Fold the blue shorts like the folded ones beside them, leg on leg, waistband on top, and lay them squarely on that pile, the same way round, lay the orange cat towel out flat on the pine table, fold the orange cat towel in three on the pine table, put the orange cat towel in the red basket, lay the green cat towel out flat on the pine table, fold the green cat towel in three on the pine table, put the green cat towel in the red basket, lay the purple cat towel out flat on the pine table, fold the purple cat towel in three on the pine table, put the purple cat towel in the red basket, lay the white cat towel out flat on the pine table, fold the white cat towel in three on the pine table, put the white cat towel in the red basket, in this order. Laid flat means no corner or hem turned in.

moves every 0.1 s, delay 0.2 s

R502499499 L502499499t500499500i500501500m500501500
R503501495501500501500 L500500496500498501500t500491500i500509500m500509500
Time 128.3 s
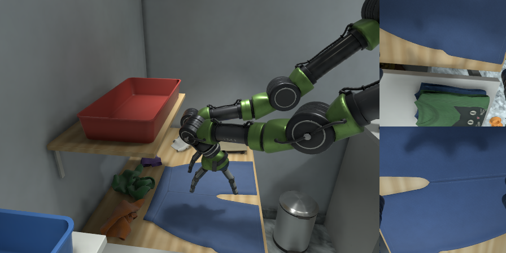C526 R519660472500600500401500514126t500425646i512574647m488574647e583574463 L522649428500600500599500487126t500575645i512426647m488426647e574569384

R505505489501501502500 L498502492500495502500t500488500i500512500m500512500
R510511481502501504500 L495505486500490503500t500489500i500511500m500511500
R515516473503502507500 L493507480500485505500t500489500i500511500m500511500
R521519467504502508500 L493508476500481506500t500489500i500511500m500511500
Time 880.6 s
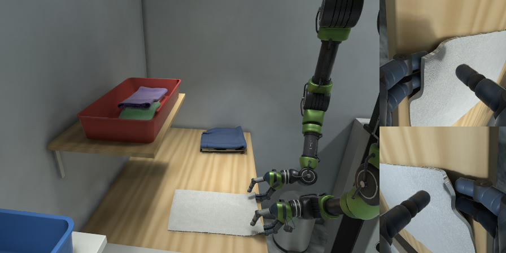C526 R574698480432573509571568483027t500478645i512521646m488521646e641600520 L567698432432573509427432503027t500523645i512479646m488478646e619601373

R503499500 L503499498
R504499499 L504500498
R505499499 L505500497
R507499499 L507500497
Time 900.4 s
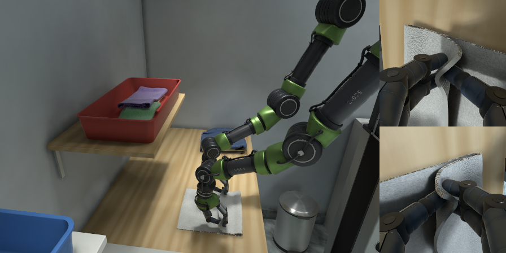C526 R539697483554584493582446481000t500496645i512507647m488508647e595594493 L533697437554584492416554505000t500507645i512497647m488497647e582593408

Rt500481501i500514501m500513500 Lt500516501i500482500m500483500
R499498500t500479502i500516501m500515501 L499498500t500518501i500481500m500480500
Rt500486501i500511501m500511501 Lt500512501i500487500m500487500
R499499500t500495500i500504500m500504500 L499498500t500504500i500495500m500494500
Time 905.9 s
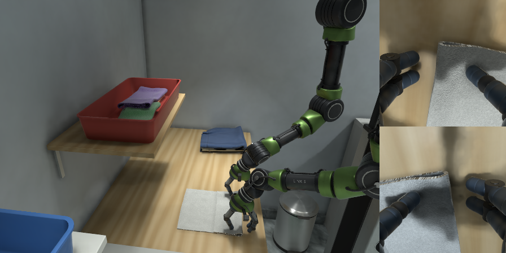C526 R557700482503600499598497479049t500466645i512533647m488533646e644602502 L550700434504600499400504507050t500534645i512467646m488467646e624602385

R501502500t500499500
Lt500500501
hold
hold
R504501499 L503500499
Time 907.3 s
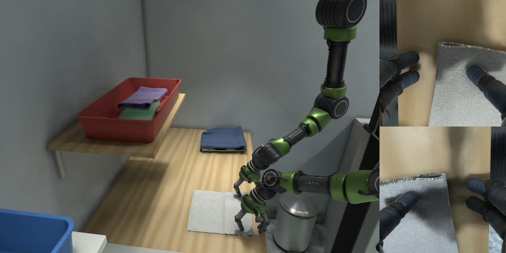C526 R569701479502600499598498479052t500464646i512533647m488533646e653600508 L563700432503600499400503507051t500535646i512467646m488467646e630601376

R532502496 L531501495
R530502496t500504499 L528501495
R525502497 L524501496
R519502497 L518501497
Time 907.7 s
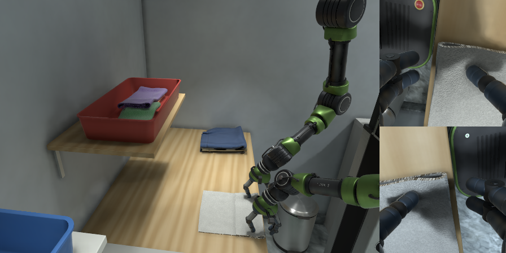C526 R579701478502600499598498479051t500465646i512533647m488533646e657598513 L572701431503600499400503507050t500534645i512467646m488467646e631600371

R513501498 L513501498
hold
hold
Rt500501501
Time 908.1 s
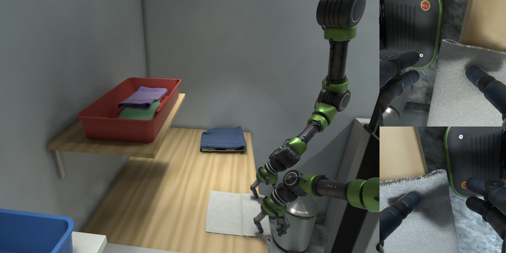C526 R585701477503600499598497479049t500467645i512533647m488533646e658597517 L579701430503600499400503507050t500534645i512467646m488467646e631599366

Lt500499501
hold
L501501499500500500500
R502500501501500502500t500501500 L500500499501500502500
R502499501502500506500t500500501 L500499499501500506500
R502500501503500510500t500499500 L500500499502500510500
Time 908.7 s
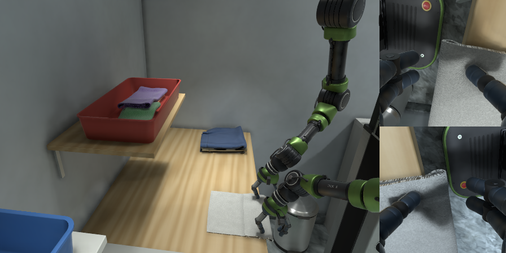C526 R586701477503600499598497479049t500467646i512533647m488533646e659597518 L580700430503600499400503507050t500534646i512467646m488467646e631598366

R502502500503500514500 L501502499502500514500
R502504500502500517500 L502504500503501517500t500501500
R502505500502500518500 L502505500503501518500
R501505500502500518500 L501505500503500518500
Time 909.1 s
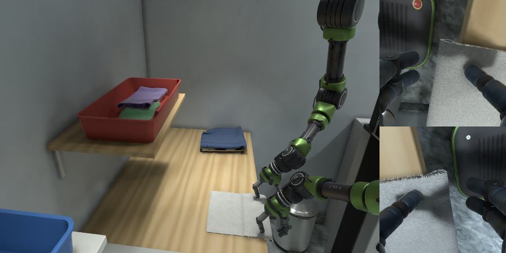C526 R586701478493600502598507479049t500467646i512533647m488533646e657596522 L580701430493600501400493507049t500533646i512467646m488467646e630598363

R500505499502500518500 L500505501503500518500
R499506499502500518500 L500505501503500518500
R499506499503500518500 L500505501503500518500
R498505499503500518500 L499505501503500518500
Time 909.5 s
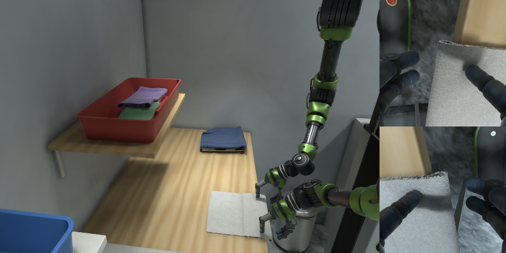C526 R587702478472596505594528480050t500466646i512533647m488533646e649596528 L579702430472596504404472507050t500534646i512467646m488467646e623598362

R497505500503500518500 L497506501503500518500
R496505500502500518500 L496506501503501518500
R495506500503500518500 L495505501503500518500
R493505501503500516500 L494504501502500516500
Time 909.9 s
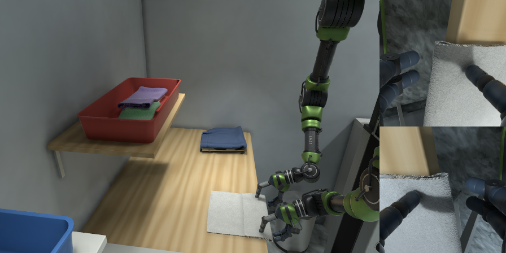C526 R585704478452587507585548481050t500466646i512533647m488533646e639598525 L578704430452588507412452505050t500534646i512467646m488467646e617600368

R491504500502500514500 L492503502502500514500
R492502501502500510500 L492502501501500510500
R493501501501500506500 L493502501501500506500
L496501501500500503500
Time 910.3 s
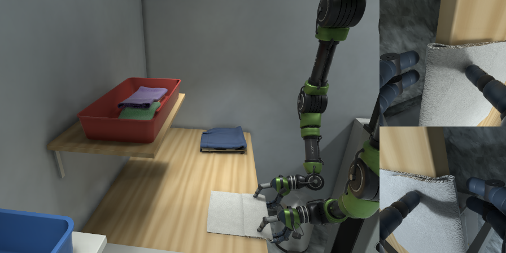C526 R582706478436576509574565482050t500466646i512533647m488533646e634601514 L576706430436576509424436504050t500534646i512467646m488467646e616602379

L498500501
hold
hold
hold
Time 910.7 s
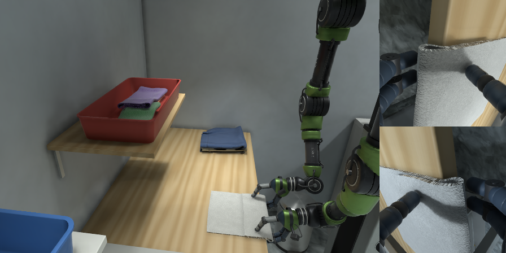C526 R581706479432572510571569483050t500466646i512533647m488533646e634602510 L574706431432572510427431504050t500534646i512467646m488467646e617602384

hold
hold
R500501500
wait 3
R501498500t500505500i500496500m500496500 L501499499t500495499i500504500m500504500
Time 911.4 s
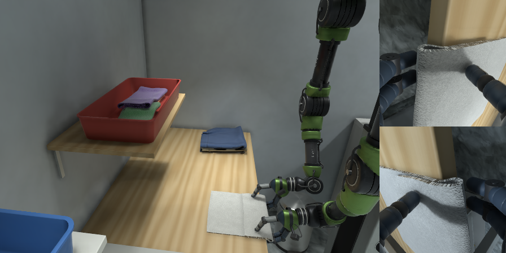C526 R580706479432573510571569483050t500466646i512533647m488533646e634602510 L574706431432572510427431504050t500534646i512467646m488467646e617602384

R501497500i500495500m500495500 L501497499
R502496500t500506500i500495500 L502496499t500495499i500504500m500505500
R502496499t500506500i500495500m500495500 L502496500t500496500i500504500m500505500
R503496499t500506500i500495500m500495500 L503496500t500496500i500504500m500505500
R503496499t500506500i500495500m500495500 L503496500t500496500i500504500m500505500
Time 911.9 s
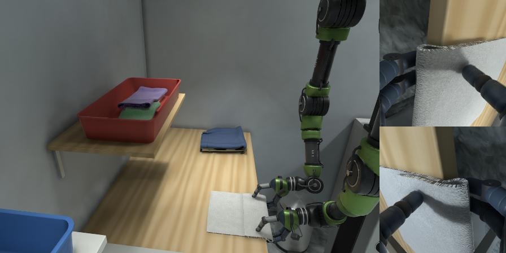C526 R581705479432573510571569483040t500471646i512529647m488529646e634601511 L574705430432572509427431504041t500529645i512470646m488471646e617602382

R503496499t500506500i500495500m500495500 L504496499t500496500i500504500m500504500
R503496500t500506500i500495500m500495500 L503496500t500496500i500504500m500504500
R504495500t500506500i500495500m500495500 L503496499t500496500i500504500m500504500
R504495500t500506500i500495500m500495500 L503495499t500496500i500504500m500504500
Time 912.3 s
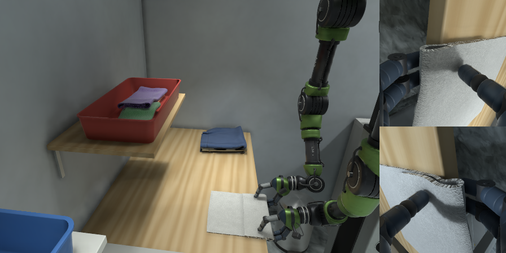C526 R582704478432573510571569483028t500478646i512523647m488523646e634601513 L575704430432573510427431504032t500524645i512475646m488476646e616602381

R503495499t500506500i500495500m500495500 L504495499t500496500i500504500m500504500
R503496499t500506500i500495500m500495500 L504495500t500496500i500504500m500504500
R503496499t500506500i500495500m500495500 L503496500t500496500i500504500m500504500
R503497499t500506499i500495500m500495500 L503497499t500496500i500504500m500504500
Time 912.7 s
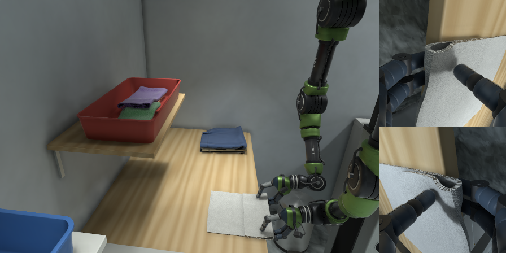C526 R583703478432573510571569483017t500484646i512518647m488518646e633601514 L576702430432573509427431504024t500520645i512479646m488480646e616602379

R503497499t500506499i500495500m500495500 L503497499t500496500i500504500m500504500
R503497500t500506500i500495500m500495500 L503497499t500496500i500504500m500504500
R502497500t500506500i500495500m500495500 L502497500t500496500i500504500m500504500
Rt500507500i500494500m500494500 Lt500496500i500504500m500505500
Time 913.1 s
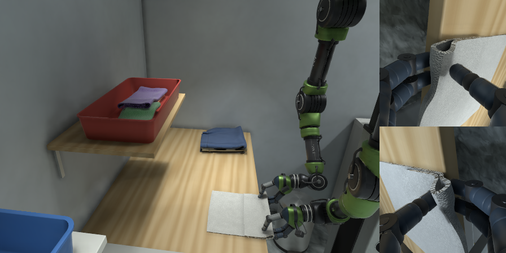C526 R584702478432573510571569483006t500490646i512513647m488513647e633601515 L577701430432572510427431504015t500515645i512483646m488485646e615602378

R501498500t500502498i500493499m500493499 Lt500496500i500504500m500505500
R501499500t500502498i500491499m500492499 Lt500496500i500504500m500505500
Ri500496498m500491498 Lt500496500i500504500m500505500
Rm500492498 Lt500495500i500504500m500505500
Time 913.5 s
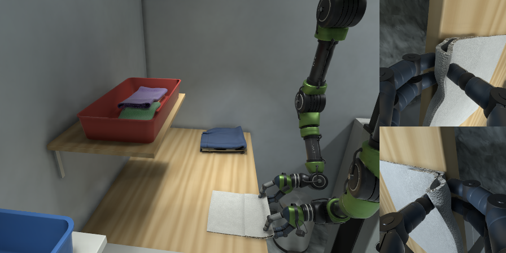C526 R584701478432573510571569483004t500491648i512512649m488512648e633601516 L577701430432573510427431504006t500511645i512488646m488489647e615601377

Rm500492498 Lt500495500i500505500m500506500
Rt500516493i500486495m500488495 Lt500496500i500505500m500507499
Rt500528484i500476489m500480489 Lt500499499i500506500m500508499
Rt500536476i500470484m500473483 Li500507499m500506498
Li500508499m500504498
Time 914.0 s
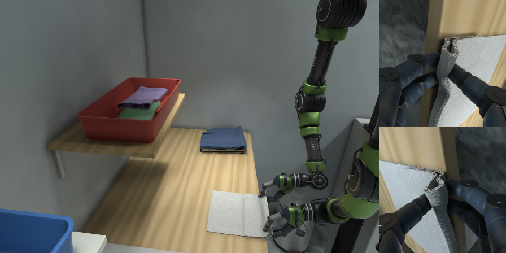C526 R584701478432573510571569483001t500489647i512508647m488507648e632600516 L577701430432572510427431504002t500511647i512491648m488492649e615601377

Rm500473484 Lt500489496i500507497m500509496
Lt500476489i500515492m500518491
Lt500466479i500523485m500526485
Lt500465477i500526484m500529483
hold
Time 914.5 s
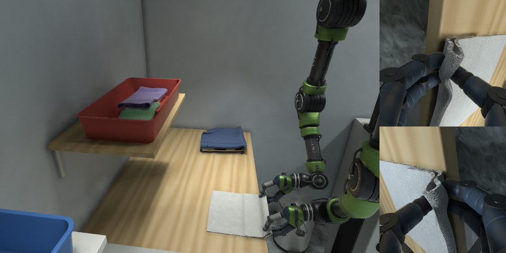C526 R584701478432573510571569483000t500490646i512508647m488507647e632600516 L577701430432573510427431504000t500511647i512494648m488494648e615601377

R500497500500500498500 L500497499500500498500
R498492500499500496500 L498492499500500495500
R495485501499500492500 L495485500499499491500
R492479501498500488500 L492479500498499488500
R489475501498500485500 L489475501498500486500
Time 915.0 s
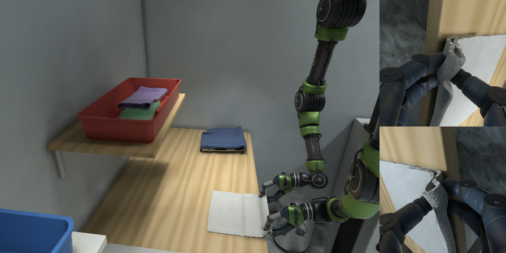C526 R584700478434575510573566483000t500490646i512508647m488507647e634599521 L577699430434575510425434504000t500509646i512495647m488495647e614601372

R487473502497500484500 L487474501498500484500
R485473502497499484500 L485474502498500484500
R483474502497499484500 L483475502498500484500
R481475502497499484500 L481477502498500484500
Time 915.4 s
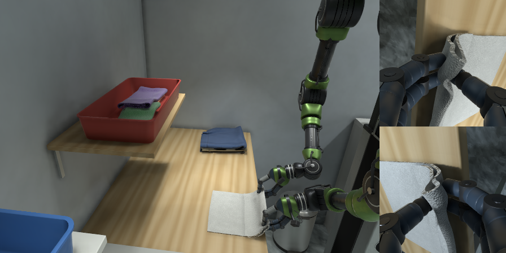C526 R581693478447584509582554481000t500490646i512508647m488507647e642596530 L574693431447584507416446505000t500509646i512495647m488495647e618598362

R480477503497500484500 L479478502498500484500
R478478503497500484500 L477479503498500483500
R476480503497500483500 L476480503497500483500
R474482504497500483500t500533478 L474482504497500482500
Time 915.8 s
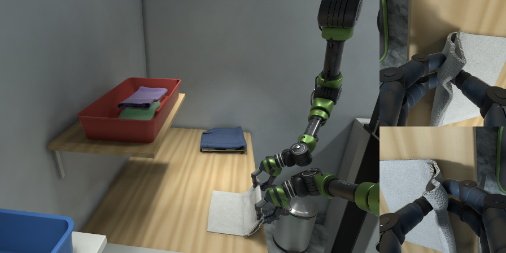C526 R575684479467594505592533480000t500491646i512508647m488507647e661594525 L568684432467594505406467506000t500508645i512495647m488495647e632596359

R473484504497500483500 L473485504497500482500
R473488505497500482500 L472488504498500482500
R472491504497499481500 L471491504498501482500
R473494504497499482500 L472494504497501482500
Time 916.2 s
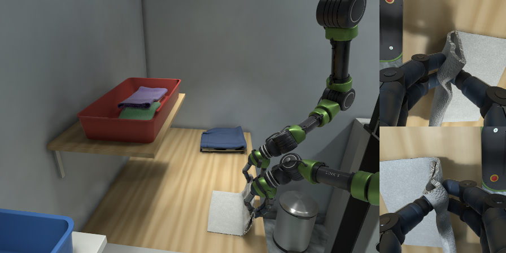C526 R566679480487599502597513479000t500491646i512508647m488508647e661597512 L559679433488599502401488506000t500508645i512495647m488495647e635599370

R475496504498499484500 L475496503497501484500
R481498503498499487500 L480497503498500487500
R485498502499500490500 L485498502498500490500
R492498501499500493500 L491498501499500494500
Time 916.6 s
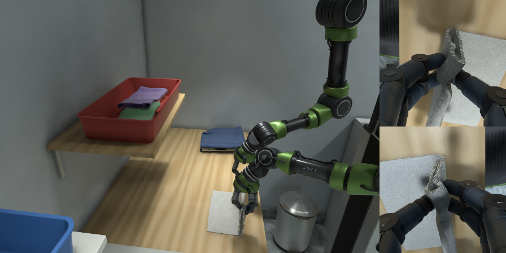C526 R559677481506600499598494479000t500491645i512508647m488508648e652600505 L551677434506600500400506507000t500508645i512495647m488495647e630601379

R496498501
R500499500500500499500
hold
hold
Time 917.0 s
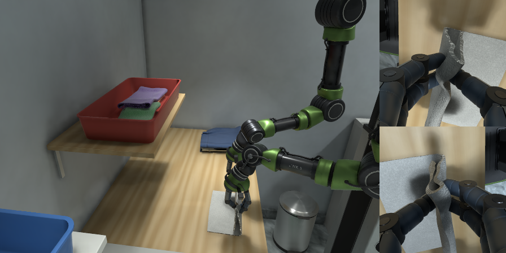C526 R554677481515599497597484480000t500491645i512508647m488508648e645601502 L547676435515599498401515507000t500508645i512495647m488495647e625602384

hold
hold
hold
hold
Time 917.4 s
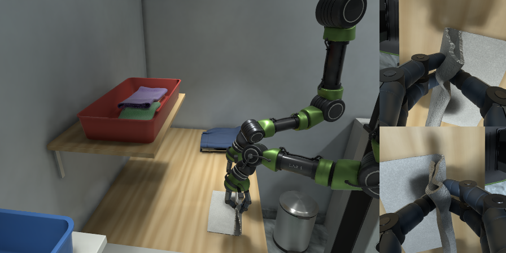C526 R554677481515599498597485480000t500491645i512508647m488508648e645602502 L547676435515599498401515507000t500508645i512495647m488495647e624602384

hold
hold
hold
hold
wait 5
